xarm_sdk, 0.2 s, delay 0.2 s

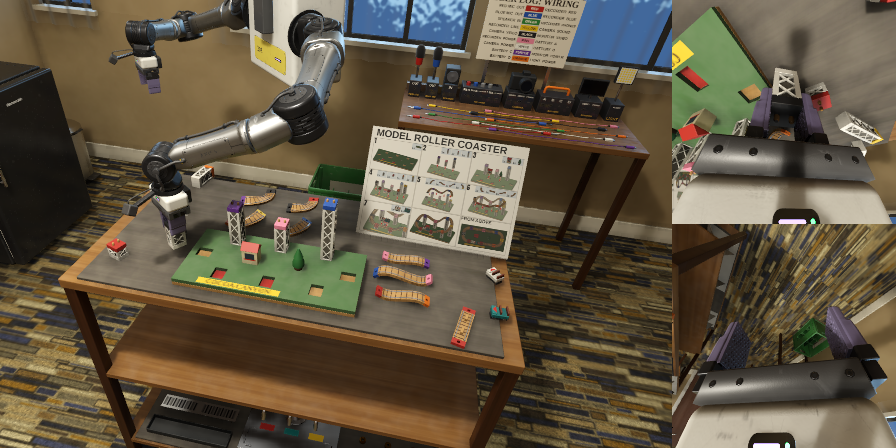R 385 -340 207, 0 0 -100, 0 -100 0, 94. L 546 368 106, 0 0 -100, 14 -99 0, 29. Base. Camera 755 1316 782, -48 -65 -58, -83 56 6
right.set_servo_cartesian([385.0, -340.1, 207.2, -180.0, 0.0, 0.0])
right.set_gripper_position(850)
left.set_servo_cartesian([545.8, 368.4, 106.2, 179.8, -0.1, 7.9])
left.set_gripper_position(264)
base.move(0.0, 0.0, 0.0)

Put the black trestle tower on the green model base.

right.set_servo_cartesian([385.2, -340.0, 207.4, -180.0, 0.0, 0.0])
left.set_servo_cartesian([511.7, 397.6, 109.9, 179.8, -0.1, -27.5])
left.set_gripper_position(3)
base.move(-0.1, 0.1, 0.0)
